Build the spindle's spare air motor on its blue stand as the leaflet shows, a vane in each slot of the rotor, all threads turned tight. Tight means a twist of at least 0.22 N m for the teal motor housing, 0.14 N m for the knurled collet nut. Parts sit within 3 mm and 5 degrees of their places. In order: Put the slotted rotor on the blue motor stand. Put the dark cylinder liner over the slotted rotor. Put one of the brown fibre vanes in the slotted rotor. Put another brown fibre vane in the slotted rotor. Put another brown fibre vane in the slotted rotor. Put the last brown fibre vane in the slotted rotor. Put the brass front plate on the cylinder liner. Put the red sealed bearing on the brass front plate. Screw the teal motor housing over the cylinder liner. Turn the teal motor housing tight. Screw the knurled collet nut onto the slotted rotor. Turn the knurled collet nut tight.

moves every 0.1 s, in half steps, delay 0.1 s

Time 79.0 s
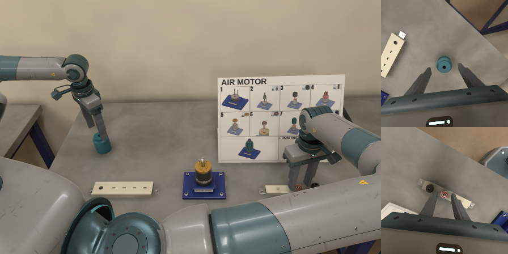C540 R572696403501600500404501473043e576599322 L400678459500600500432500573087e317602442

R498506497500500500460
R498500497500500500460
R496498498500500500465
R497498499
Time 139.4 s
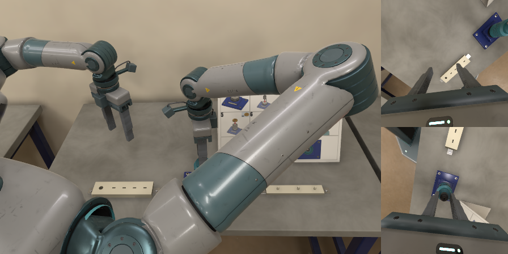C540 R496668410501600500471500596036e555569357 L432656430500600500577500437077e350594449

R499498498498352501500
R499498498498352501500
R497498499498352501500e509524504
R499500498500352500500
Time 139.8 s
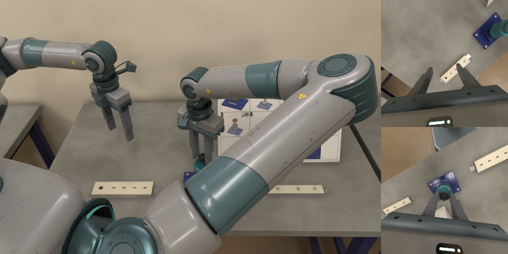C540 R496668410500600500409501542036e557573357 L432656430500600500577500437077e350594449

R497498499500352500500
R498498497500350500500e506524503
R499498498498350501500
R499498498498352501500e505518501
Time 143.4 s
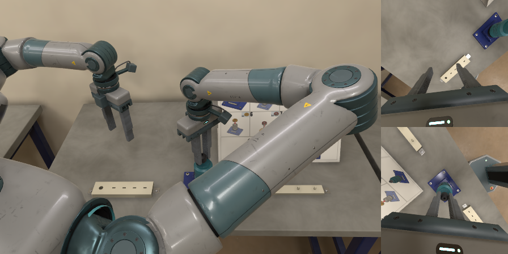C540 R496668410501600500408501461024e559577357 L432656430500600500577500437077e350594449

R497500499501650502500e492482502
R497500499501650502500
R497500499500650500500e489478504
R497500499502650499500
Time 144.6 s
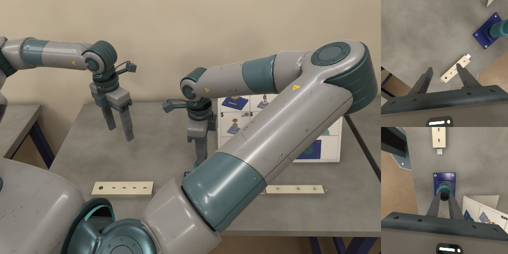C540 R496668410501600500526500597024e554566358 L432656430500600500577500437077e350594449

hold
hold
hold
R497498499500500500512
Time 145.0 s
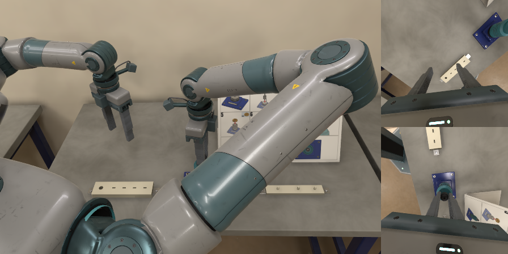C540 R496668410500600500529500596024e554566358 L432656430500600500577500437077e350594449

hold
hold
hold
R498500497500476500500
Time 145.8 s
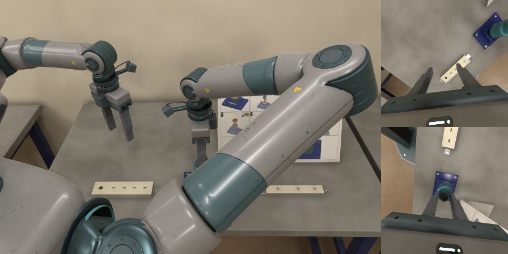C540 R496668410500600500479500598036e555569358 L432656430500600500577500437077e350594449

R499498498500354500500
R499498498498352501500
R499498498498352501500e511526503
R499500498498352501500
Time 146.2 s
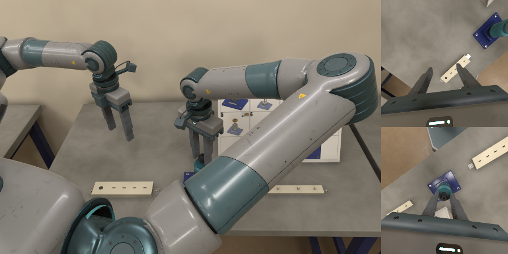C540 R496668410501600500413501550036e557573358 L432656430500600500577500437077e350594449

R497498499501352502500e505518501
R499498498500352500500
R499498498500352500500
R499498498500352500500e506522503
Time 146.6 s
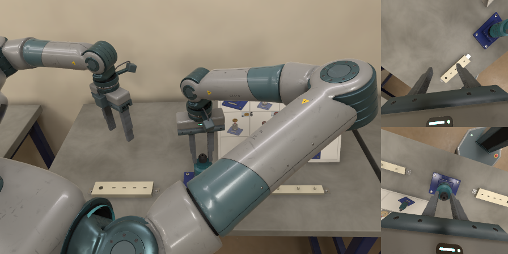C540 R496668410501600500405501469036e558576357 L432656430500600500577500437077e350594449

R499498498498352501500
R499498498498352501500
R497498499498352501500e505520504
R497500499500352500500
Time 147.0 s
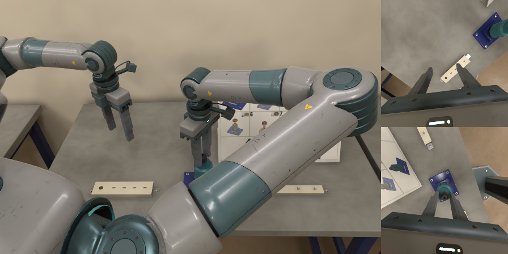C540 R496668410500600500460500408036e560580357 L432656430500600500577500437077e350594449

R497498499500352500500e502516503
R499498498500352500500
R499498498498352501500e502516503
R499498498498352501500
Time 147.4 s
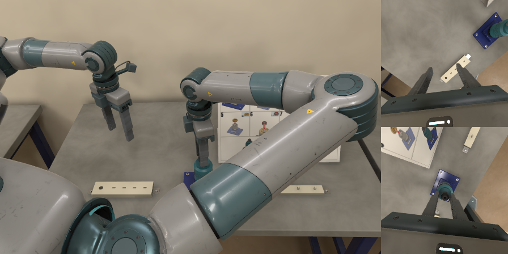C540 R496668410500600500541500409036e561583357 L432656430500600500577500437077e350594449

R499498498498352501500
R498498497500352500500e502516503
R498498497500352500500
R498498497500374500500
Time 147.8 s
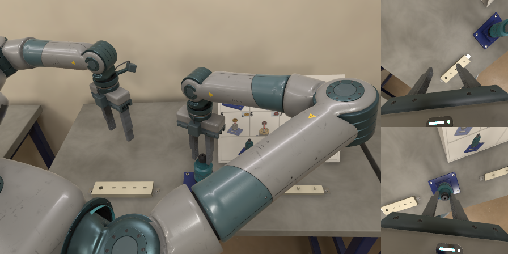C540 R496668410500600500595500470036e561585357 L432656430500600500577500437077e350594449

R497498499500414500500
R497498499500452500464e497504506
hold
hold
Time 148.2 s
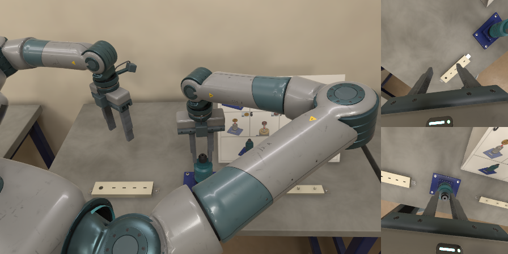C540 R496668410500600500600500509025e562586357 L432656430500600500577500437077e350594449

hold
R499500498500526500500
R499500498500570500500e497494502
R499500498502612499500
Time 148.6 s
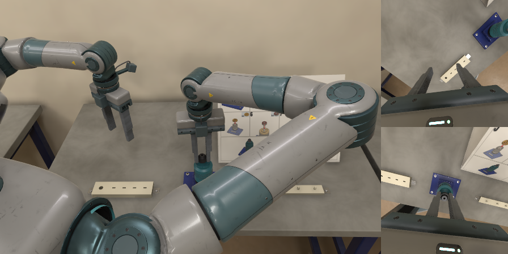C540 R496668410500600500600500496024e562586357 L432656430500600500577500437077e350594449

R499500498502636499500
R497500499502646499500e495486503
R499500498500650500500
R497500499500650500500e493482504
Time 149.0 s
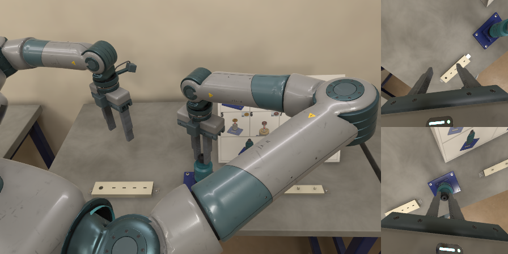C540 R496668410500600500567500426024e561584357 L432656430500600500577500437077e350594449

R496500498500650500500
R496500498500650500500
R496500498500650500500e493484504
R496500498500650500500
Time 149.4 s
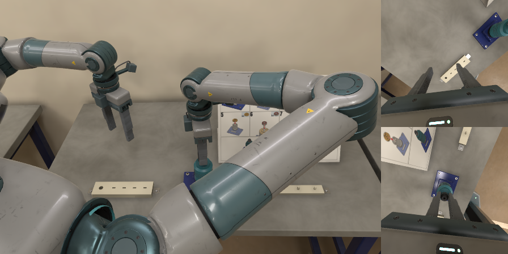C540 R497668410500600500489500401024e560581357 L432656430500600500577500437077e350594449

R496500498500650500500
R497500499502650499500e494482501
R497500499500650500500
R497500499500650500500
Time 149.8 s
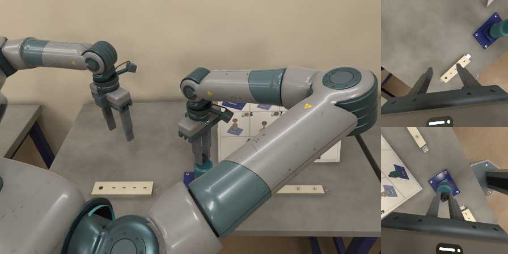C540 R497668410501600500418501443024e559578357 L432656430500600500577500437077e350594449

R497500499500650500500e492482502
R496500498502650499500
R496500498502650499500
R496500498502650499500e490480503
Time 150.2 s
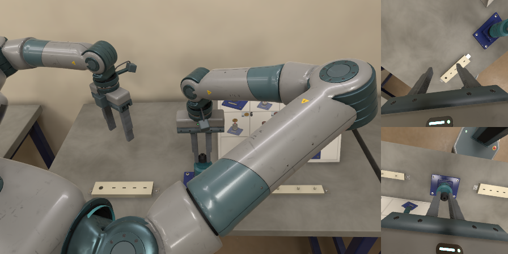C540 R496668410501600500406501534024e558575358 L432656430500600500577500437077e350594449

R497500499500648500500
R497500499501648502500e489476502
R497498499502650499500
R497498499502650499500
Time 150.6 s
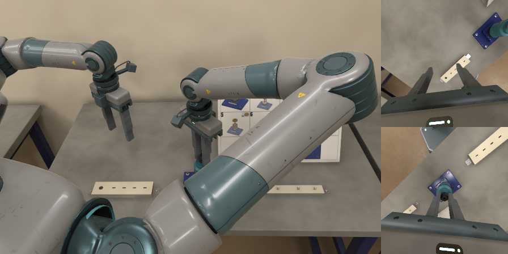C540 R496668410500600500454500589024e556570358 L432656430500600500577500437077e350594449

R497498499502650499500e486478504
R497498499500624500500
R497498499500580500500
hold
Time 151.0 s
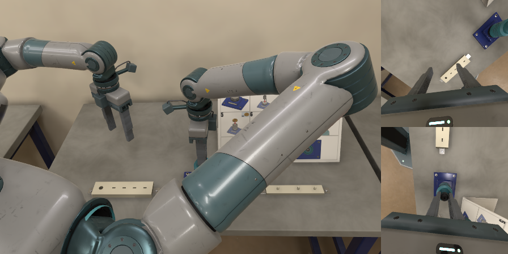C540 R496668410501600500523500597024e554567358 L432656430500600500577500437077e350594449

hold
hold
hold
R498498497503500501512
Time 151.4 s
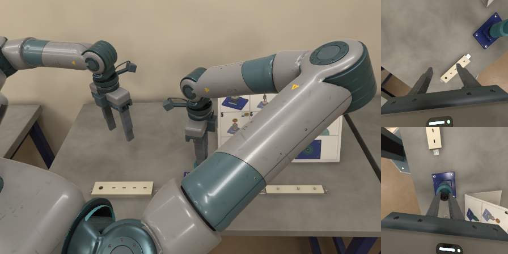C540 R496668410501600499529500596024e554567358 L432656430500600500577500437077e350594449

hold
hold
R499498498500500500500
R500500500500492500500
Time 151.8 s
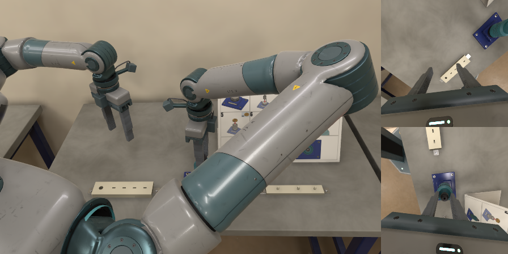C540 R496668410500600500529500596036e554567357 L432656430500600500577500437077e350594449

R498500501500454500500
R497498499500408500500e506520506
R499498498498374501500
R499498498498358501500e509522504
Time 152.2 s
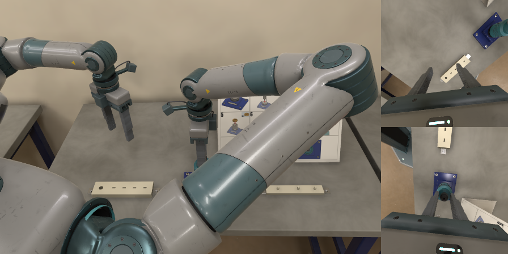C540 R496668410500600500489500599036e555569358 L432656430500600500577500437077e350594449

R499500498500354500500
R499498498500352500500
R498498497500352500500e508524502
R498498497500352500500
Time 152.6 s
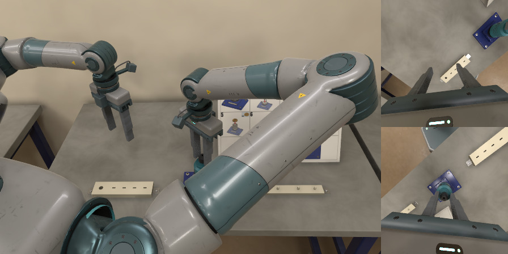C540 R496668410500600500419500559036e557573358 L432656430500600500577500437077e350594449

R499498498500352500500
R497498499498352501500e508520502
R499498498498352501500
R497498499498352501500
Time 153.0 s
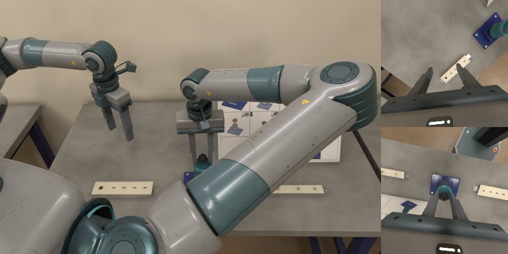C540 R496668410500600500402500479036e558576357 L432656430500600500577500437077e350594449

R499498498500352500500e505522504
R499498498500352500500
R499498498500352500500e504516502
R496498498498352501500
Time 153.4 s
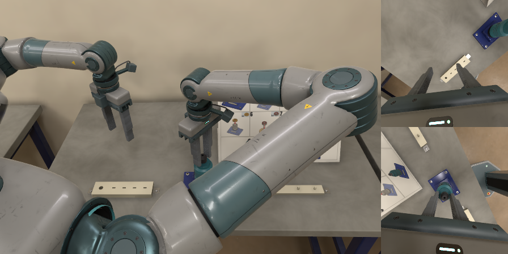C540 R496668410500600500450501413036e560580357 L432656430500600500577500437077e350594449

R499500498498352501500e504516502
R497498499498352501500
R499498498500352500500
R499498498500352500500e504516502
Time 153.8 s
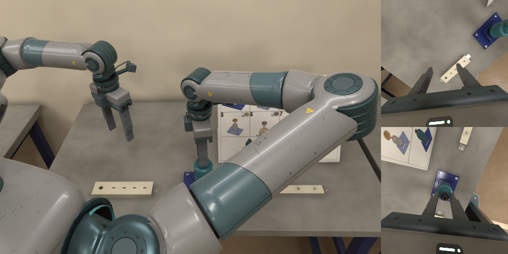C540 R496668410500600500532500405036e560582357 L432656430500600500577500437077e350594449

R499498498500352500500
R499498498498352501500
R496500498498352501500e500518507
R499498498500358500500
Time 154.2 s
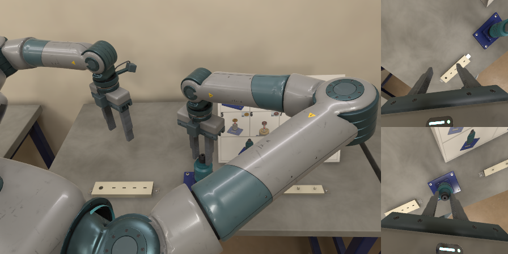C540 R496668410500600500592500460036e561585357 L432656430500600500577500437077e350594449

R499498498500392500500
R499498498500432500464
hold
hold
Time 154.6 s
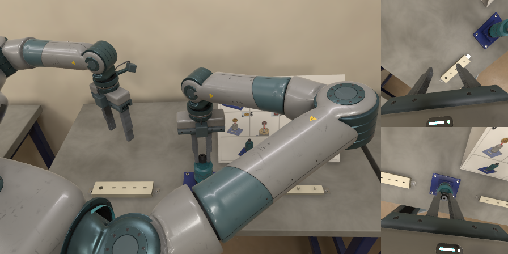C540 R497668410500600500600500508024e562587357 L432656430500600500577500437077e350594449

hold
R496498498500506500500
R496498498500546500500e494494506
R496500498502592499500
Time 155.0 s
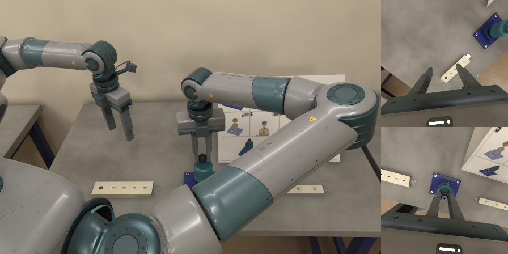C540 R496668410500600500600500503024e562587357 L432656430500600500577500437077e350594449

R499500498502626499500e493486504
R499500498502640499500
R499500498500646500500e496484500
R499500498500648500500
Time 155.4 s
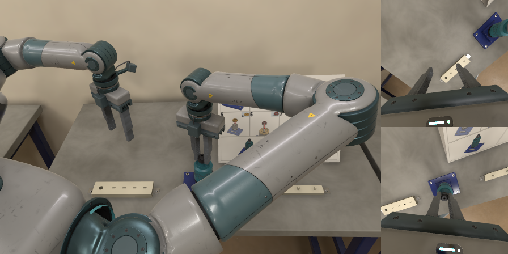C540 R496668410500600500576500435024e561584357 L432656430500600500577500437077e350594449

R497500499500648500500
R496500498500648500500e493486504
R496500498500648500500
R496500498500648500500
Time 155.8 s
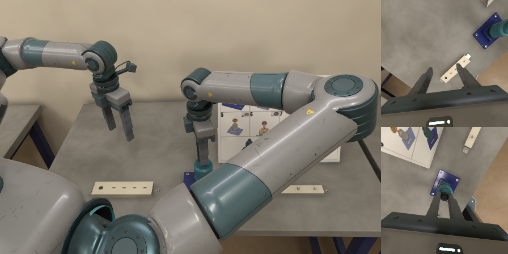C540 R497668410501600500502500400024e560581357 L432656430500600500577500437077e350594449

R496500498500648500500e493484504
R496500498500648500500
R496500498500648500500
R496500498502648499500e494482501
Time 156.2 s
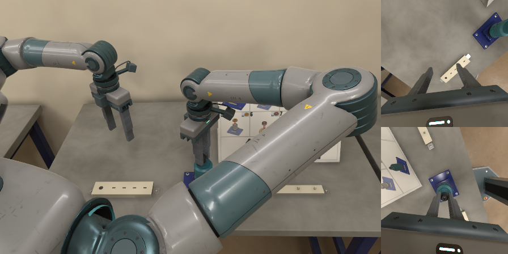C540 R497668410501600500427500432024e559579358 L432656430500600500577500437077e350594449

R497500499502648499500
R497500499503648501500
R497500499501638502500e492484502
R497500499501610502500
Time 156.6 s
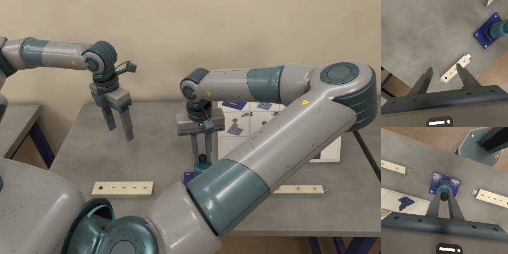C540 R497668410501600500400501508024e558576358 L432656430500600500577500437077e350594449

R497498499500580500500
R497498499500558500500
R497498499500550500500
R497498499502546499500
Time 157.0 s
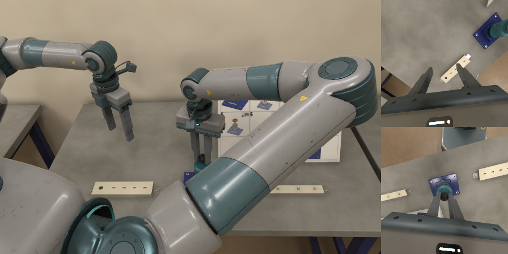C540 R497668410501600499413501550024e557574358 L432656430500600500577500437077e350594449

R497498499503546501500
R497498499503546501500
R497498499501546502500e493496504
R497498499500546500500
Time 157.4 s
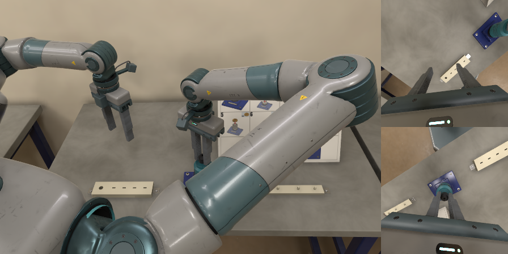C540 R497668410500600500427500569024e557573357 L432656430500600500577500437077e350594449

R497498499500546500500
R497498499500546500500
R497498499501546502500
R497498499501546502500
